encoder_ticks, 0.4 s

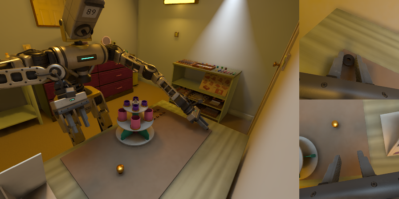R joints 87 68 -82 128 71 -81 -121, 428 -250 192, 42 1 -91, 3 -100 0, 37. L joints 70 22 -97 32 36 -22 -113, 749 318 34, 81 17 -56, 20 -98 0, 26. Torso joints 389. Base. Camera 883 -454 547, -52 72 -46, 79 61 6
3034,2823,1114,3505,2854,1121,674,37,2845,2293,941,2407,2455,1797,767,26,389,0,0,2048

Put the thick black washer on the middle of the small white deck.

3034,2823,1113,3505,2853,1122,675,37,2948,2423,919,2698,2440,1646,815,22,390,0,0,2048
